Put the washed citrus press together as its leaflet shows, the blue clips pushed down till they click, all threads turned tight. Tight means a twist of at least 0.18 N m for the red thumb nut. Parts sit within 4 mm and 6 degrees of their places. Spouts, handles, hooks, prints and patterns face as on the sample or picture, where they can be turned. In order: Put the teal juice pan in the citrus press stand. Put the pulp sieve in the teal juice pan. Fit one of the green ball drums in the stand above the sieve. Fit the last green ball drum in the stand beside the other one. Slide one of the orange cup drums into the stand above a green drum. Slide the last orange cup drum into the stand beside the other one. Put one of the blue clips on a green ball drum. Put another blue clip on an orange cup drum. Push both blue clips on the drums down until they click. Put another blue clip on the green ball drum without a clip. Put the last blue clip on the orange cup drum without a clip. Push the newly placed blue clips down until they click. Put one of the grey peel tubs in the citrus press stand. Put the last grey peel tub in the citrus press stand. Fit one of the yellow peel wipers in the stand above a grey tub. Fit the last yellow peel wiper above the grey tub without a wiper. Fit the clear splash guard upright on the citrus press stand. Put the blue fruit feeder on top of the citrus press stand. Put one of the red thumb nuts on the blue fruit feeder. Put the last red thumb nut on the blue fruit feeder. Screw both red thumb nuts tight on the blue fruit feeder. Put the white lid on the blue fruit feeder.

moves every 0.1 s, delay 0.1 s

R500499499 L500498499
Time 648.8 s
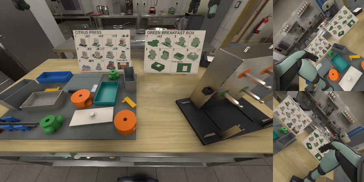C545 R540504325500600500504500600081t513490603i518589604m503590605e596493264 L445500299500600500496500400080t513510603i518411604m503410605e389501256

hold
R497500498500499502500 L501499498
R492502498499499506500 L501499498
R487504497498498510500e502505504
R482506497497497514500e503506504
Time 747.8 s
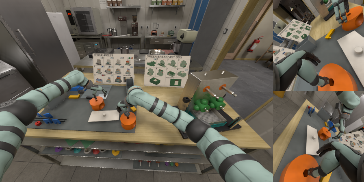C538 R481613338504600497418505557050t513508605i518570605m503571605e562585294 L434613375495600497412494452049t513492604i518430605m503429605e403559296

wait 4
R502498499
hold
hold
hold
R501503499 L501503498
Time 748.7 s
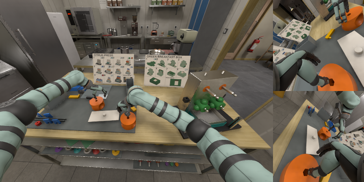C538 R481613339504600497418505557050t513508605i518570605m503571605e562585294 L434613375495600497412494452049t513492604i518430605m503429605e403558296

R501509499 L501508498
R501511499 L501510498
R501510499500500499500 L501510498
R501509499497500496500 L501509498498500504500
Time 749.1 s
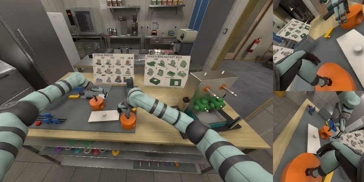C538 R481616339504600497418505557050t513508605i518570605m503571605e562587293 L434616375495600497412494452049t513492604i518430605m503429605e404560296

R501507499495500492500 L501507498496501508500
R500505499495500492500 L502505499495500509500
R500504499495500493500 L502504499496500508500
L501501498498500505500
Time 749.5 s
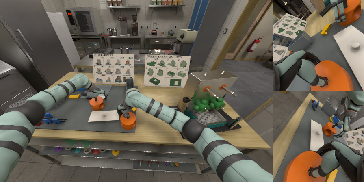C538 R481621338514599491419516556050t513508605i518570605m503571605e558585295 L434621375486599492413484453050t513492604i518430605m503429605e409561299

R501499498
hold
hold
Rt500503500i500497500m500497500 Lt500496500i500502500m500503500
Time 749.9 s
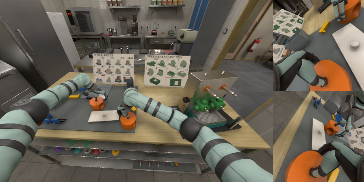C538 R481621338517598488419521555050t513508605i518570605m503571605e556584295 L434621375482598490414480453050t513492604i518430605m503429605e410561299

Rt500505500i500495500m500495500 Lt500494500i500505500m500505500
Rt500505500i500495500m500495500 Lm500505500
Rt500499500i500495500m500495500 Lt500501500i500505500m500505500
Rt500499500i500495500m500495500 Lt500501500i500505500m500505500
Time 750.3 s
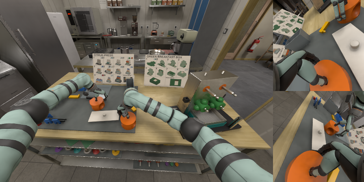C538 R481621338517598488419520555043t513511605i518566605m503566605e557584295 L434621375482598490414480453043t513490604i518434606m503434605e410561300

Ri500495500m500495500 Li500505500m500505500
Ri500495500m500495500 Li500506500m500505500
Ri500495500m500494500 Li500506500m500505500
Ri501500500m500494500 Li500501500m500505500
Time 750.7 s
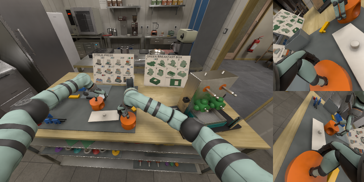C538 R481621338517598488419520555038t513509605i518561606m503560606e557584295 L434621375482598490414480453038t513491604i518440606m503440605e410561299

Rt500508499i500496499m500498499 Lt500498500i500502500m500501500
Rt501523496i499488496m500496497 Lt501484499i500509498m500503499
Rt502534491i499481494m500492496 Lt502472495i500517495m500507497
R501497499t503534490i499479493m500489496 L501496498
R501488499t503535490i499478493m501488496 L502488498t502473494i499518494m500509497
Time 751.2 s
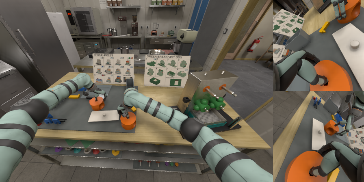C538 R481621338517598488419520555034t512512604i518559605m503558605e557584295 L434621375482598490414480453034t513489605i518442606m503442605e410561299

R502477499t503534490i499477492m501487496 L502477498t502472493i498519494m501510497e499486501
R504463499502500499500 L503462496502500501500t503469491i498521492m501511496
R508453499506500499500t503534489e506482507 L505452494506500501500t503466489i499523491m501512495
R517459499511500499500 L509459491512500500500t503465489i499524491
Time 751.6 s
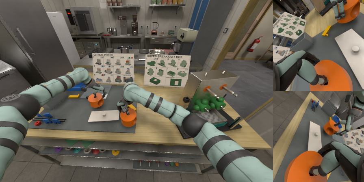C538 R483610338517598491419519556033t513513605i516559605m503558605e558579296 L434610374482598493414480453033t513488605i517442606m503442605e407554298

R525472500516500499500 L512472488516500499500t503466489
R528481502518500499500 L514480487518500499500m500513495
R528484503519500499500 L515483488518500500500
R528484502519499498500 L515484488518501500500
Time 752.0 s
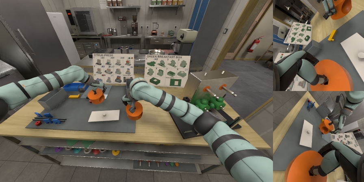C538 R493599340518597515420506559033t513513604i516559605m503558606e568577297 L439599371482597517414494449033t514488605i515442605m503443605e394547290

R528484502518499498500 L515484487519501499500
R528484502518500499500 L514484487519500499500t500466489
R528485501519500499500 L514485487519500500500
R528485502519500498500t500534489i501477492 L514485487519501500500
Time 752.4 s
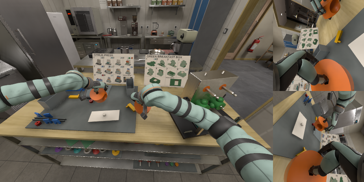C538 R505592343520588543419490558033t514513605i516559605m503558606e581579294 L445592367483588544414509450032t515488605i514442605m502443605e386544282

R528485502518500498500 L515485488519501500500
R528486502518500499500 L515485488519500500500t498466489
R528486503519499499500 L514485489519500500500
R528485503519499498500 L514485489519500500500
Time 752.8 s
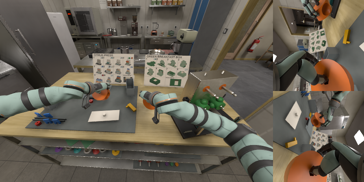C538 R517586345521572566419475553033t513513604i519558605m503558606e593581288 L451586363484572568414524455032t514488605i514442605m502443605e382548277

R528485502519500498500 L514485489519500500500
R528486503519500499500 L514485489519500500500
R528487503519500499500 L513486489520500500500t498466489
R528486503519500499500 L514486489520500500500
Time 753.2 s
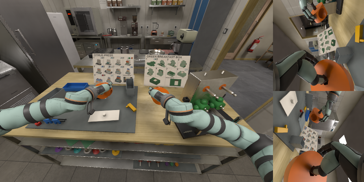C538 R531579348521547586418462542033t513513604i519558605m503558606e608583276 L458579359485547587414537465032t513488604i514442605m502443605e381562275

R527485504520500499500 L514486489519500500500
R528486504520500498500 L513485489519500500500
R527487504519500498500 L513486490519500500500e509527499
R521489502515500499500 L511489492516500500500t498466489e509521501
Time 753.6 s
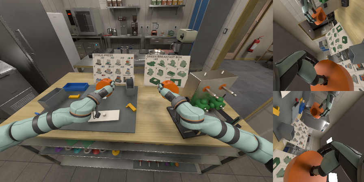C538 R541573350521523595417454530033t512513604i519558605m503558606e614585268 L463573355485524596414546476032t512488604i514442605m502443605e383572274

R515492501510500499500 L508492494511500500500
R508495500506501499500 L504495496506500500500
hold
hold
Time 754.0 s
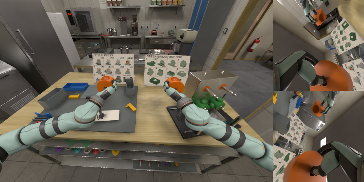C538 R546571351522511597416451524033t512513604i519558605m503558606e617587261 L466570354486510598415549482033t510488604i514442605m502443605e385579274

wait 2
R500498499
hold
L499498499
hold
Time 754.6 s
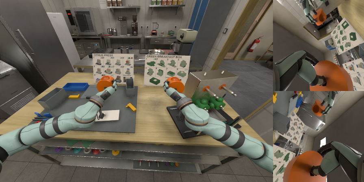C538 R546571351522511597416451524033t512513604i519558605m503558606e617587261 L466570354486511598415549482033t510488604i514442605m502443605e385579274

hold
hold
L500498499 B498498500
Rt503534490i498478492 B491494501
B481487503
